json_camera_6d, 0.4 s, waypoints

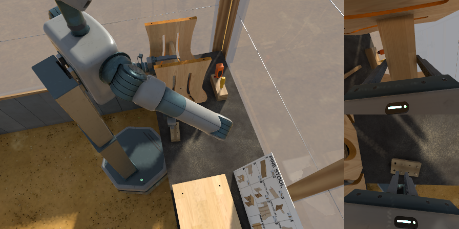R 0 71 1457, 4 48 88, 8 87 -48, 20. L 13 -318 1398, 98 -18 11, 2 -44 -90, 100. Base. Camera 2099, -5 -48 -88
{"right": {"position": [0.000, 0.071, 1.457], "rotation": [0.996, -0.088, -0.003, 0.076, 0.873, -0.482], "gripper": 0.020}, "left": {"position": [0.013, -0.318, 1.398], "rotation": [-0.208, -0.882, 0.423, 0.017, -0.436, -0.900], "gripper": 0.100}, "base": [0.000, 0.000, 0.000]}

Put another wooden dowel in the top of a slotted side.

{"right": {"position": [0.001, 0.085, 1.481], "rotation": [0.995, -0.094, -0.016, 0.076, 0.877, -0.475], "gripper": 0.020}, "left": {"position": [0.015, -0.325, 1.382], "rotation": [-0.209, -0.881, 0.424, -0.057, -0.421, -0.905], "gripper": 0.090}, "base": [0.000, 0.000, 0.000]}
